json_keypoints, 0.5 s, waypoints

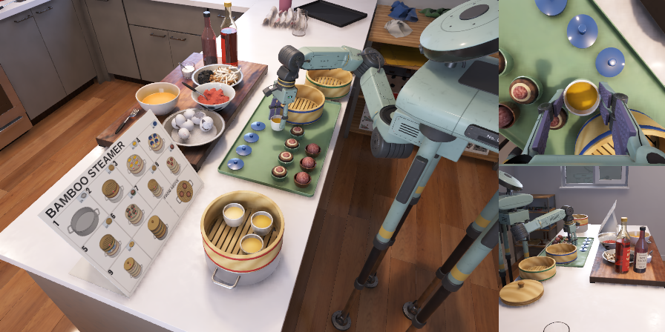R 624 105 63, 5 12 -99, 91 -41 0, 56. Base. Camera 11 974 809, 48 -55 -68, -75 -66 0
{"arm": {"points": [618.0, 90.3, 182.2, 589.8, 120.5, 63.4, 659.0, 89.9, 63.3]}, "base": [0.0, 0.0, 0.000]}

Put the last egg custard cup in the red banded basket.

{"arm": {"points": [545.8, 253.3, 233.3, 520.2, 282.5, 114.5, 584.1, 254.1, 114.4]}}
